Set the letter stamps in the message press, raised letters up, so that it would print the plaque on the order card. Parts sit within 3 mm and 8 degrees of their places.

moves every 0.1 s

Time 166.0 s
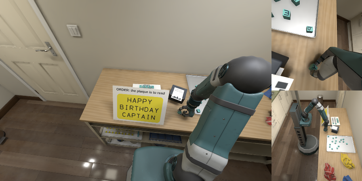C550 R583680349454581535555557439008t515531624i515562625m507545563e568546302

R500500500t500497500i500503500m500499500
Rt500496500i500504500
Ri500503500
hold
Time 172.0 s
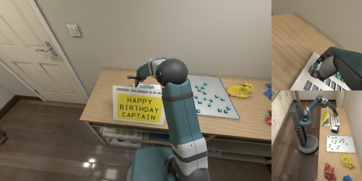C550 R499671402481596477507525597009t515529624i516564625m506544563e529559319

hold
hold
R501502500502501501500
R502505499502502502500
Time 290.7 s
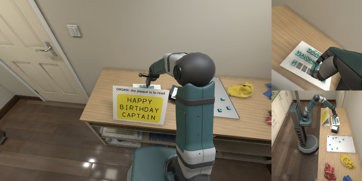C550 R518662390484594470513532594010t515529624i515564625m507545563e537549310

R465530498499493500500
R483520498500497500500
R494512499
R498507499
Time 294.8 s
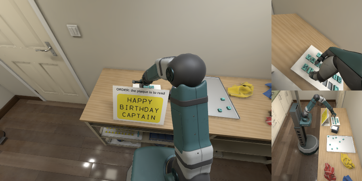C550 R509664389483597481505520598018t515524624i515571626m507544566e534549309

R527469499500507501500m500500506
R548473498500513501500m500499506
R565474497500517502500
R575477496500519502500
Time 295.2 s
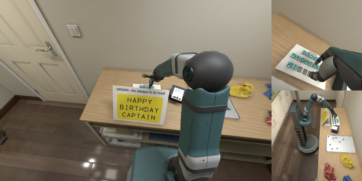C550 R529653388478596485524520595017t515524624i515570626m507543573e541542301

R579481497500520502500m499500502
R580486497500521502500
R582491496501521502500
R582496496501520501500
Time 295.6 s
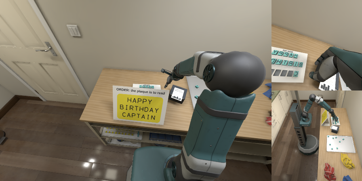C550 R560648388472596494550520584017t515524624i515570626m506543574e551539295

R583501496501520501500
R583507496501520501500
R582512495501520501500
R582517494501520501500
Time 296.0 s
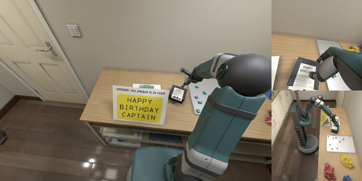C550 R592650387469595503571521567017t515524624i515570626m506543574e562542297

R581521494502519501500
R578526495502517501500
R572529495502515500500
R554530495501511500500
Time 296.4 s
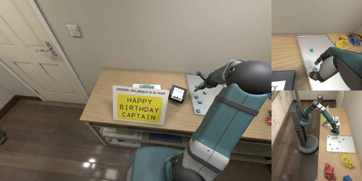C550 R621661386469594513584521549017t515524624i515570626m506543574e575550303

R534529496501507500500
R516529497
R507528498
R502521499
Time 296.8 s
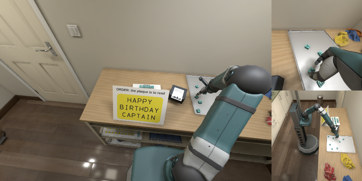C550 R627672385469594514586521546017t515524624i515570626m506543574e582557308

R501513499
hold
R501502500
hold
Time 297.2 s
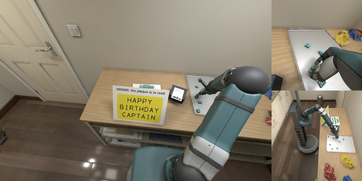C550 R627674385470594514586521546017t515524624i515570626m506543574e583559309

hold
R499503499503501499500
R499507498505502498500
R499510498
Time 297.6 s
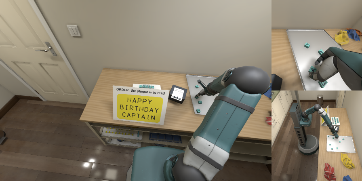C550 R627676385472594519588517545017t515524624i515570626m506543574e583559309

R500511499501501500500t500505500i500493500
R500509500
R500506500t500505500i501492499
R499503499t500505500i501495499
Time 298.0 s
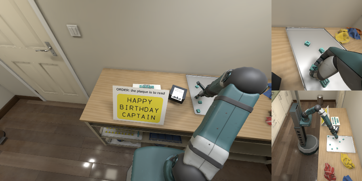C550 R627680385471594519588518545009t515529625i515563626m506543574e584561310

R498501499
Rt500502499i500496499
R500499500t501505498i501492498m500501498
R500496500t501509497i502488497m500500497
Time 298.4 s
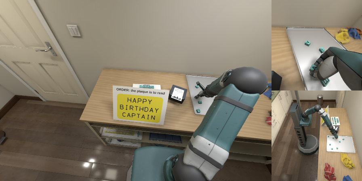C550 R627679384471594519588518545007t515530624i516561625m506544573e584561310

R500490500t501510497
R499482499i501490497m500500497
R498477496500502501500t501510497m500500497
R493484484501508505500m500500497
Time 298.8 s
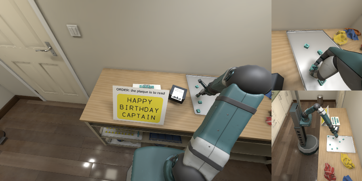C550 R626672383471593520588518543006t516530624i515561625m506544569e582557307

R486493470501516509500m500500497
R475500456501524514500
R464503447501530518500m500500497
R453505447500532519500
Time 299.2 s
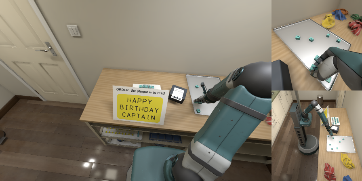C550 R614672365462586535592537510007t516530624i515561625m506544566e577548299

R446505452499532519500m500500497
R441505462498528518500
R440505470497524516500
R449505480497517512500m500501498
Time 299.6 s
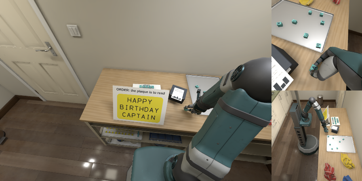C550 R591674350459577549578557476007t516530624i515561625m506544564e568541293

R463507489497510508500
R479512496498504504500
R491515500499501502500
R497513501
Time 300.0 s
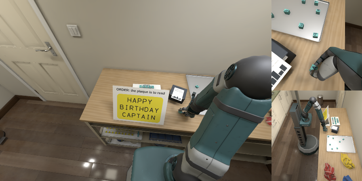C550 R583678349458576550574560470007t516530624i515561625m506545563e565541295

R499509501t500507499i501492498
R500504500500500500500t500502499i500497499
Rt500499500i500501500
Rt500497500i500503500
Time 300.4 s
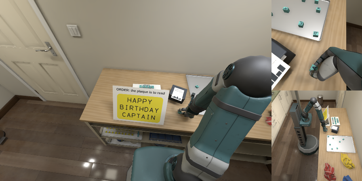C550 R583680349458576550574560470009t515529624i515562626m506545563e566543297

Rt500496500i500504500
hold
Rt500499500i500504500m500500502
Rt500501500i499504500
Ri499505500
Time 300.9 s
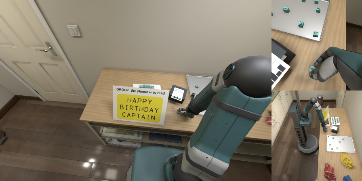C550 R583680349458576550574560470013t515526624i515565625m506545564e566543297

hold
Ri499505500
hold
Ri500505501
R500500500t500496500i500509501m500500502
R500496500i500510501
R500491500i500510501m500499507
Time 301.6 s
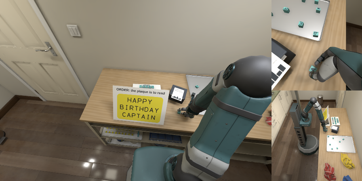C550 R583679349458576550574560470018t515524624i515570625m506545566e566542296

R500485500t500498500i500508501m500499507
R500481500500498500500i500500501m500499506
R500485501500492498500i500496500m500500503
R500493502500485495500i500495499m500500502
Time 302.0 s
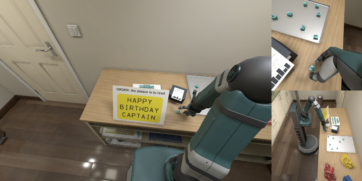C550 R583673349457577548576559473021t515523624i515575626m506543573e563539291

R500499504500473492500i500496499
R499500505500462488500
R498500505499455485500
R497500505499453483500
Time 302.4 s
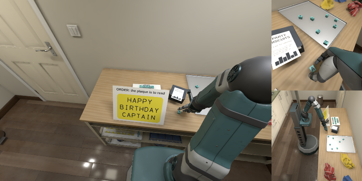C550 R583673349452584524588546514020t515523624i515572625m506543574e564539291

R496500505499452482500
R495500505498452481500
R494500505498452481500
R493501504498454481500
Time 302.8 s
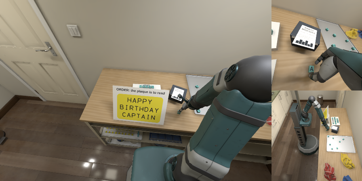C550 R582673350470595493568526569020t515523624i515572625m506543574e563539292

R493501503498463484500
R495501502499473488500
R497502501500485493500
R498503500
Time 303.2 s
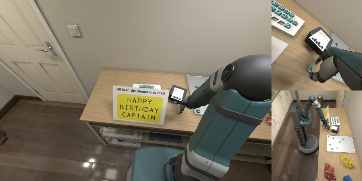C550 R581674350493599484538517591020t515523624i515572625m506543574e561539293

R498504500500499500500
R499503500
hold
hold
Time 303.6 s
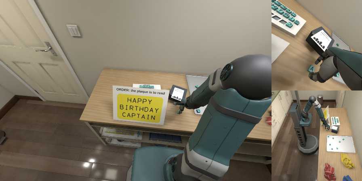C550 R581675350494599484537517591020t515523624i515572625m506543574e561540294

R501503500500499500500
R501507500499498499500
R501511500
R501512500t500504500i500495500
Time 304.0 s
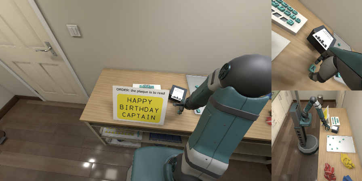C550 R581678350495598483536518592020t515523624i515572625m506543574e562541296

R500509500t500501500i500499500
R500506500t500505499i500495499m500500499
R500503500t500503500i500496500m500500501
Ri500497500
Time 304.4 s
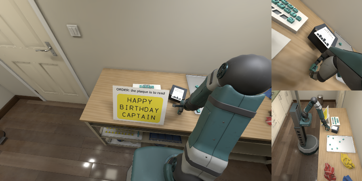C550 R581681350495598483536518592013t515527624i516567625m506543574e564543299

Rt500502501i500498501m500500501
R500499500t500503500i500496500
R500494500
R500488500t500502499i500498499
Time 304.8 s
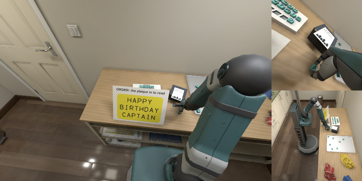C550 R581679350495598483536518592011t515528624i515565626m506543575e563542298

R499479502t500505499i500495499m500500498
R496471505500499500500t500509498i501491498m500500497
R486462517500497501500i501491498m500500497
R475456529499494502500t501510498i502490497m500500497
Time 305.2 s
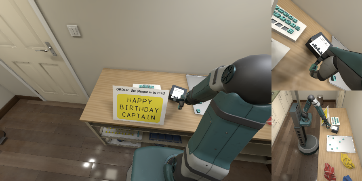C550 R578666355494598483533518593009t515529624i515564625m506543572e558537290

R463454539498493503500t501510498i501490497m500500497
R454455544497492504500m500500497
R447465545497492504500m500500497
R443477542497492504500
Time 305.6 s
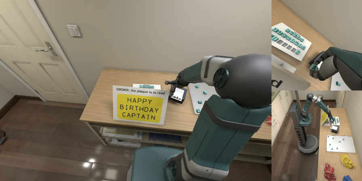C550 R560650372492597479521523595009t515529624i515564625m506543568e551535287

R439493538497492504500m500500497
R436507533497493503500
R434524528497493503500m500500497
R433535524497493503500
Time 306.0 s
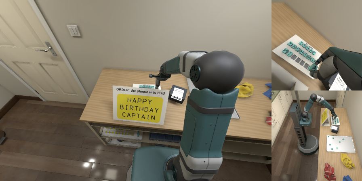C550 R535654385491596473510528595009t515529624i515564625m507544565e545541299

R438543518498494502500
R447544513498495502500m500501498
R465535506
R483523502500499501500
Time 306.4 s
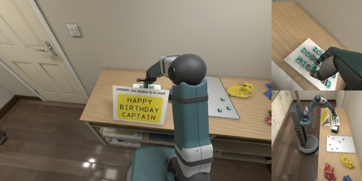C550 R517669389491595469503531595010t515529624i515564625m507544563e537551312

R494513500
R498508500
hold
hold
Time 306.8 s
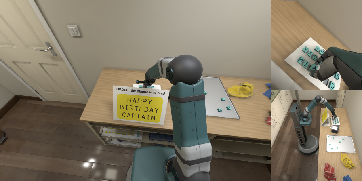C550 R516672389490595469503531595010t515529624i515564625m507544563e535553314

hold
R500500500
R500501500501500500500
R499502499503500501500
R499503498504500501500
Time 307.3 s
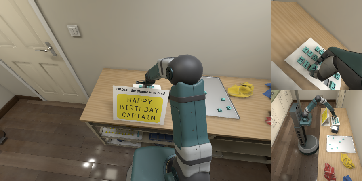C550 R516672389490595472503529596010t515529624i515564625m507544563e535553314

R499505498503500501500
R500508500
R500508500
R500506500
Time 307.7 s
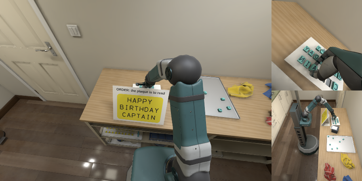C550 R516675389489596474503527596010t515529624i515564625m507544563e535553315

R501502501
R503500502
R503500501501500500500
R501501500502500500500
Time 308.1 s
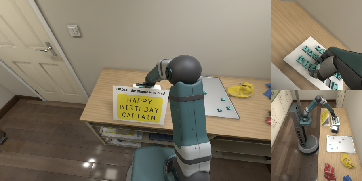C550 R516676389489596475503526597010t515529624i515564625m507544563e535554315

R500501499503500501500
R500501499503500501500
R501501499503500501500
R501502499503500501500
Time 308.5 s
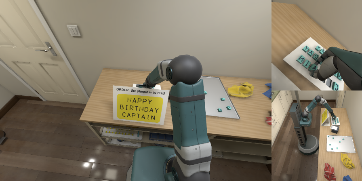C550 R516676389488597479503522598010t515529624i515564625m507544563e536553315

R500502499
R499502499501500500500t500508498i501493498
Rt500503499i500498499
R500501499500500500500t500499500i500501500
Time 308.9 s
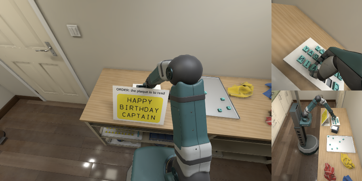C550 R516676389488597481503520598011t515528624i515564625m507544563e535553314

Rt500497500i500503500
Rt500496500i500504500
hold
Ri500504501
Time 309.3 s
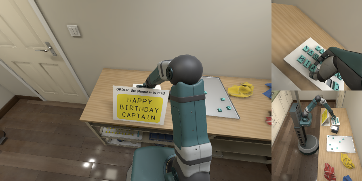C550 R516676389488597481503520598015t515524624i515565624m507544563e535553314

hold
Ri499505501
hold
Ri499506501
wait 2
R500496500i499506501
R500489500
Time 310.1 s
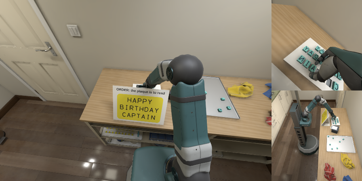C550 R516675389488597481503520598019t515524624i515571626m507544563e536552314

R500475500i500502500m500500502
R502463500500501500500i500498500m500499506
R512465498500503501500i501497500
R525474495500507501500m500500506
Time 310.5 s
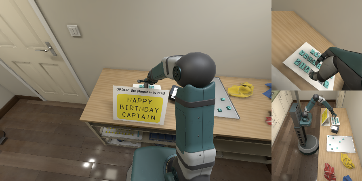C550 R519662388487597481506520598018t515524624i515570626m507543568e538546307

R545482491500513502500m500500503
R563485488501519503500m500500502
R574487486501522503500m500500502
R578488485501523503500m500500502
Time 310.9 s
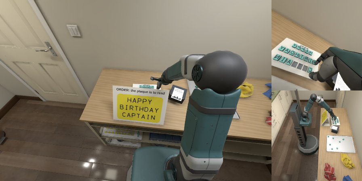C550 R544656384478597487531519593017t515524624i515569626m507543571e546541299

R580490485501524503500m500500502
R581492484502524502500m500500502
R581494484502524502500m500500502
R582496484502524502500
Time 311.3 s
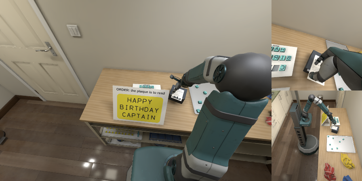C550 R575653378472596499560519578017t515524624i515569626m507543573e555538292

R582498484502524502500
R582500483502523502500
R581501482502523502500
R581503482503522501500
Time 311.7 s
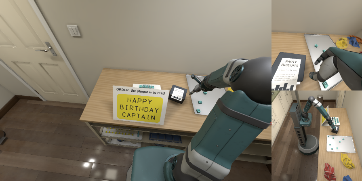C550 R606652373470595511582520554017t515524624i515569626m507543574e565539291

R581505482503522501500
R581507482503521501500
R580508482503520501500
R580510482504520501500
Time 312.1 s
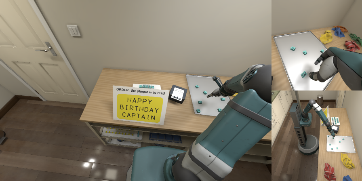C550 R638655367473593524594520529017t515524624i515569626m507543574e578544292

R579512482504519501500
R578514482504518500500
R574515483504516500500
R567517484503514500500
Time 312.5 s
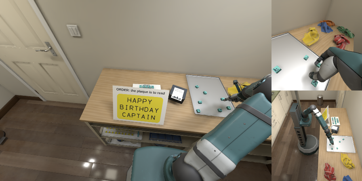C550 R668660361478591535598521506017t515524624i515569626m507543574e593554294

R548519488502510500500
R529522492502506499500
R514525495
R506526497
